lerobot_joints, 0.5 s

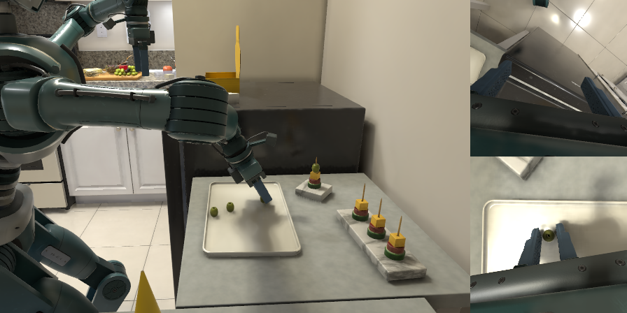R joints 91 40 -111 103 -126 63 85, 542 -182 27, 49 -6 -87, -14 -99 -1, 24. L joints 137 57 -104 119 125 -101 62, 329 229 308, 0 0 -100, 0 100 0, 110. Torso joints 341. Base. Camera 151 -891 430, 38 86 -35, 92 -40 0
{"right_j1.pos": 91.1, "right_j2.pos": 39.7, "right_j3.pos": -111.5, "right_j4.pos": 103.4, "right_j5.pos": -125.9, "right_j6.pos": 63.4, "right_j7.pos": 85.4, "right_grip.pos": 22, "left_j1.pos": 137.4, "left_j2.pos": 57.4, "left_j3.pos": -103.9, "left_j4.pos": 119.2, "left_j5.pos": 124.8, "left_j6.pos": -100.9, "left_j7.pos": 62.1, "left_grip.pos": 100, "t1.pos": 341.3, "forward.pos": 0.0, "left.pos": 0.0, "turn_left.pos": 0.0}

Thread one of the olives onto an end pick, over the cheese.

{"right_j1.pos": 90.8, "right_j2.pos": 39.6, "right_j3.pos": -111.5, "right_j4.pos": 103.3, "right_j5.pos": -126.2, "right_j6.pos": 63.2, "right_j7.pos": 85.5, "right_grip.pos": 19, "left_j1.pos": 137.4, "left_j2.pos": 57.4, "left_j3.pos": -103.9, "left_j4.pos": 119.2, "left_j5.pos": 124.8, "left_j6.pos": -100.9, "left_j7.pos": 62.1, "left_grip.pos": 100, "t1.pos": 341.3, "forward.pos": -0.2, "left.pos": 0.1, "turn_left.pos": 0.0}
